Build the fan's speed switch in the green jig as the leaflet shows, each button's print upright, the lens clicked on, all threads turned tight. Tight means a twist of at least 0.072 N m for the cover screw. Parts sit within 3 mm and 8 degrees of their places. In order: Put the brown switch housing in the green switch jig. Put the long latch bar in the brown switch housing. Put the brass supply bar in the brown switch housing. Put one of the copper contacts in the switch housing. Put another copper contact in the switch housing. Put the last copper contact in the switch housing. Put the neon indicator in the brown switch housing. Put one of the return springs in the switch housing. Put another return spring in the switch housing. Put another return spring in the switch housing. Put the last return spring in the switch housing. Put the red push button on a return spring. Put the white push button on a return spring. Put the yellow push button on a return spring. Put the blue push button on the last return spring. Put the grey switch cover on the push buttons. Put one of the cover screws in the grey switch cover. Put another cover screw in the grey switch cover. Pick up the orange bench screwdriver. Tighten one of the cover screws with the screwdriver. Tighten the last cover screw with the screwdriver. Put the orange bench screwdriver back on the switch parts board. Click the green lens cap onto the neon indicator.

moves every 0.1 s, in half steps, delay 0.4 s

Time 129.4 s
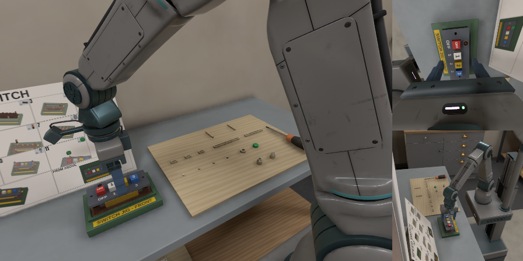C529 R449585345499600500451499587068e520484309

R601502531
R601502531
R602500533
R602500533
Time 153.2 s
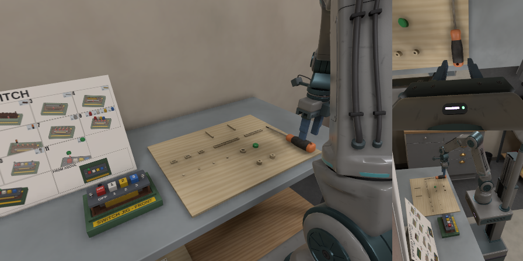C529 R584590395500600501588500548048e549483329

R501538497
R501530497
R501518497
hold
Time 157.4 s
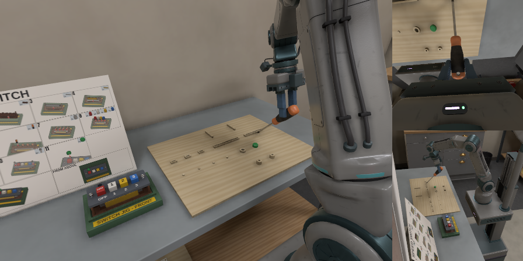C529 R566572400512597477587500549032e538485332

R470494556518500509500
R471500553515500508500
R475504547514500509500
R484506531510500506500
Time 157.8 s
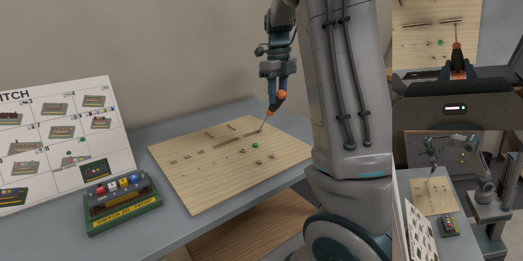C529 R560565411507599488587500549032e538486333

R494508510
hold
hold
R501506497500500500490
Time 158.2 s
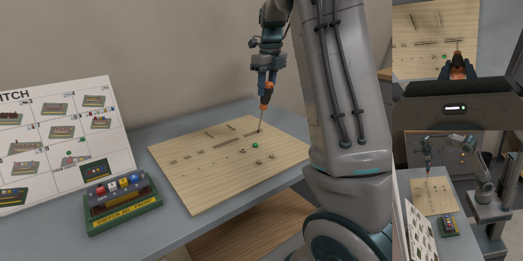C529 R554563422501600499587500549032e537488337

hold
hold
hold
hold
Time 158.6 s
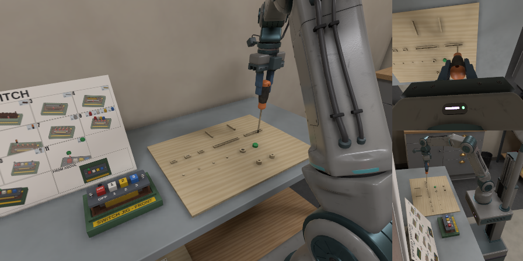C529 R553563423500600501587500549032e537488337

R501488497
R501468497500496500500e495502503
R500444496501478502500e500498496
R492432488501456502500
R473432474500440500500
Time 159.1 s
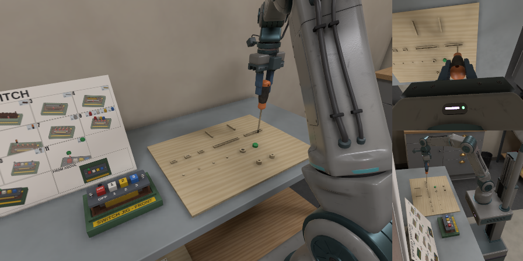C529 R553563423500600500587500549031e537488337

R451440458502432499500
R433464444502426499500
R425488437500426500500
R419500434500426500500
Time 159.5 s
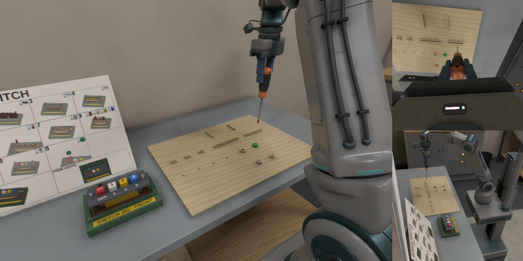C529 R551550422499600501574500567031e539486334

R418500432500426500500
R420500433500428500500
R420500436500428500500
R419500434500426500500
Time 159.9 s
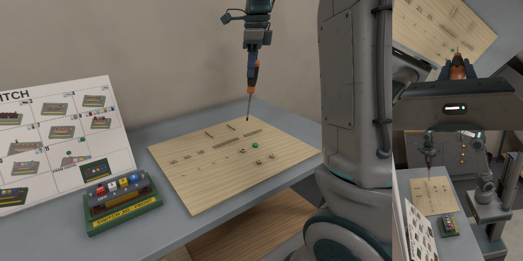C529 R536544410499600501528499596031e542481322

R419500434500426500500
R419502434500428500500
R420502436500428500500
R419500434500426500500
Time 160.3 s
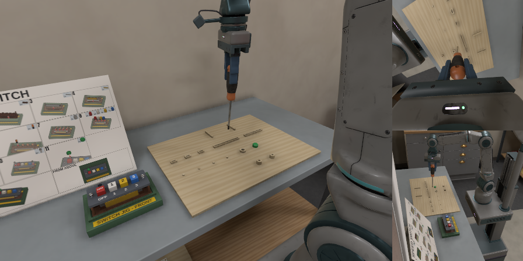C529 R518544396499600501473498596031e546478311

R419500434500426500500
R419500434500428500500
R420500436501428502500
R420500436501428502500
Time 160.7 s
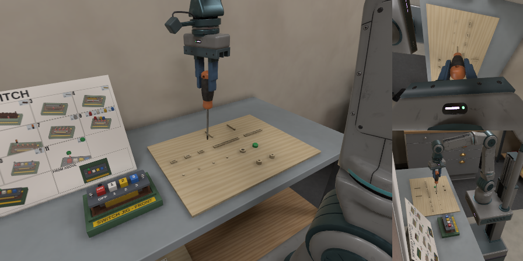C529 R501544382499600501427499568031e548477305

R420502436502428499500
R418502437502426499500
R420502437500428500500
R437508447500440500500
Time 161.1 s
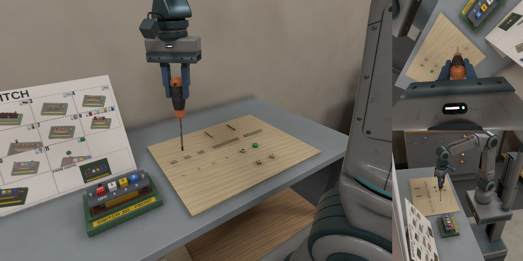C529 R483543368499600502402499519031e547477303

R456512462500454500500
R476508481500474500500
hold
hold
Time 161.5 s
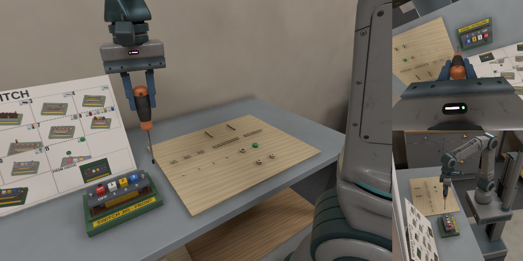C529 R467544356499600502404500471031e541478304

hold
hold
R502508499499500503500
R500514500
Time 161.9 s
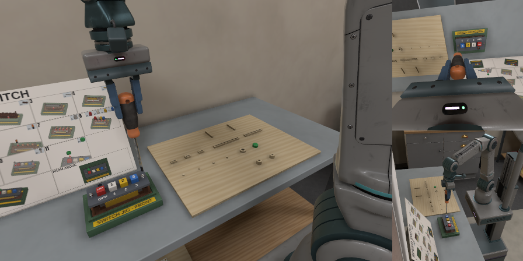C529 R461545351499600502413500451031e538478304

R502516499
R502516499498508501500
R501510497498544501500
R498504496500582500500
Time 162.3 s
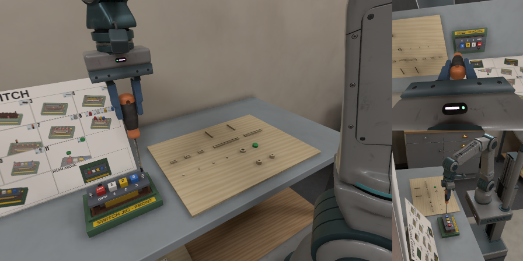C529 R461546351498600501413499451031e539478304

R496502497501602497500
R497502499500606500500
R499502498500604500500
R499502498500604500500
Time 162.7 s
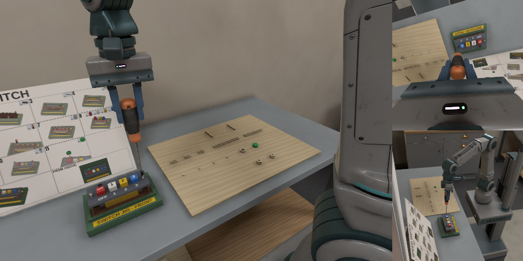C529 R461549351498600501404498472031e538478305

R497502499499606498500
R498502501499606498500e479506502
R498502501500604500500
R499502498500604500500
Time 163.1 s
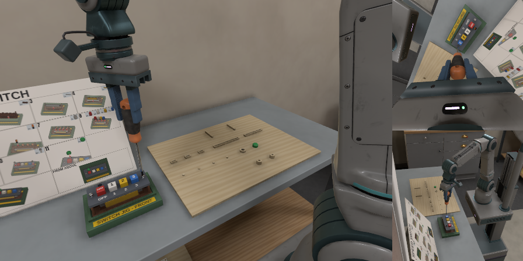C529 R460549351500600501412499547031e537479305

R500502500500606500500
R501502502498606501500
R501502502498604501500
R501502502500604500500
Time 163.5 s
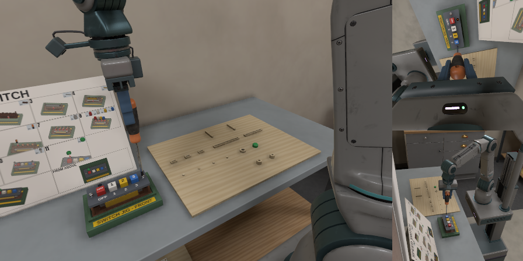C529 R460549352501600500471500596031e535479305

R500502500500604500500
R503502501500606500500
R503502501498606501500
R503502501498604501500
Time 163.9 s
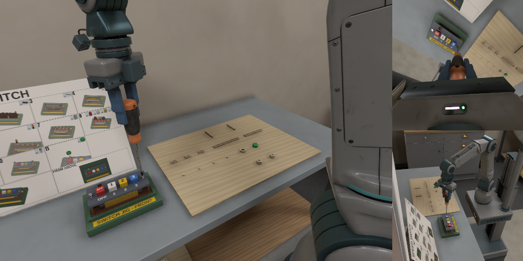C529 R460549353501600498548501588031e534479305

R504502498500604500500
R504502498500606500500
R504502498500606500500
R504502498500604500500
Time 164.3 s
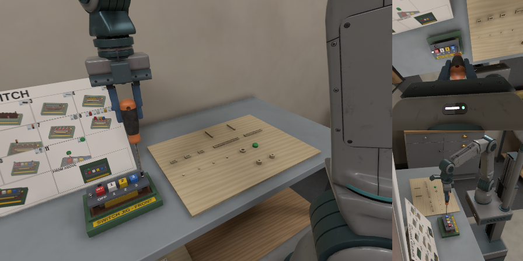C529 R460549353500600497596501528031e534480305

R503502496500604500500
R503502496500606500500
R503502496500606500500e494500492
R503502496500604500500
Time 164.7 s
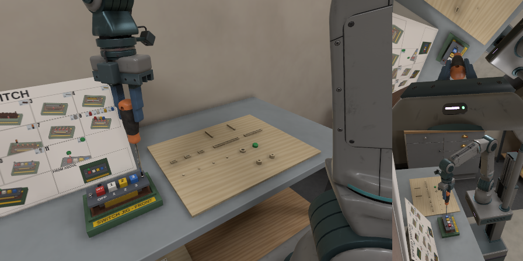C529 R461549353498600497588500452031e534479304

R502502495502604499500
R502502495500598500500
R501502497500562500500
hold
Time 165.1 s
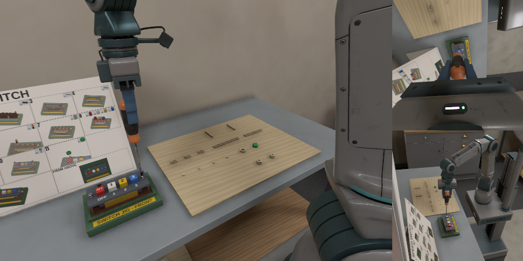C529 R461549353497600498528499404031e535479303

R501502497503504501500
hold
R502502499
R500502500500498500500
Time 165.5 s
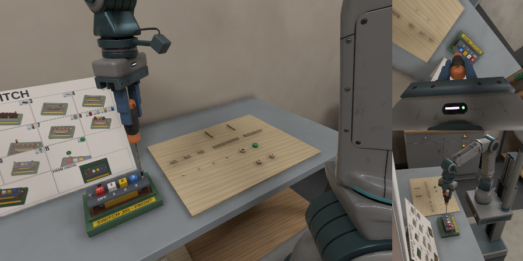C529 R461549352497600499473498404031e536479302

R500502500500492500500
R501500497503486501500
R501494497503490501500
R501486497501488502500
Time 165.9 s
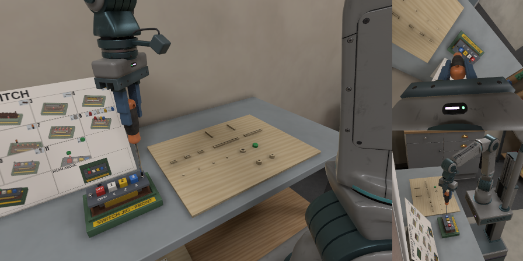C529 R461549352497600499472498404031e536479302

R500488500501454502500
R500496500501414502500
R501500502500394500500
R501500502500390500500
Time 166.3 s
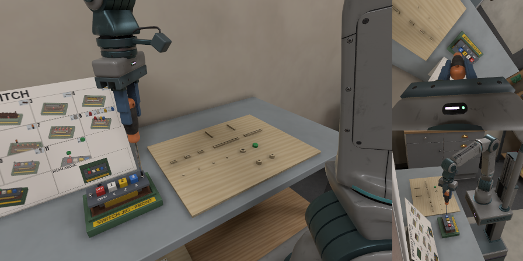C529 R461548352497600500479499402031e536479302

R498500501501390502500
R497500499501390502500
R497500499501390502500
R499500498501390502500
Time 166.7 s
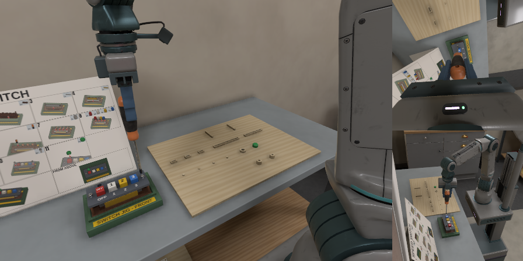C529 R461547353497600498542500409031e536479302

R499500498501390502500
R498500496503388501500
R498500496503388501500
R498500496500390500500
